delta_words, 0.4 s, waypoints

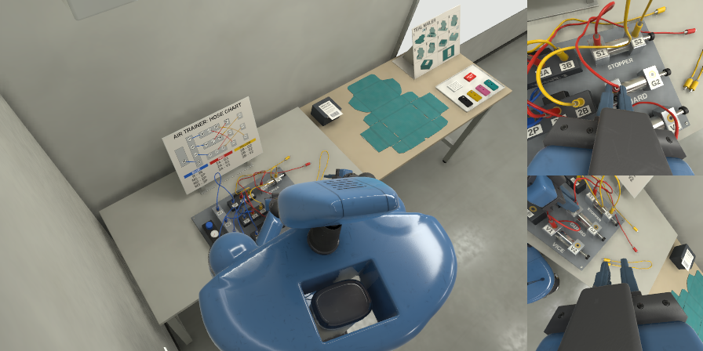R 320 1366 839, -47 74 48, 10 -49 86, 22. L 100 1516 823, -5 78 62, 100 -1 9, 12. Base. Camera 1586, 3 85 53, 100 -4 0

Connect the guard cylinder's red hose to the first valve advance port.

R down 2 away 2 tipaway 0 open 11 L near 1 tipaway 0 open 10 B500500500
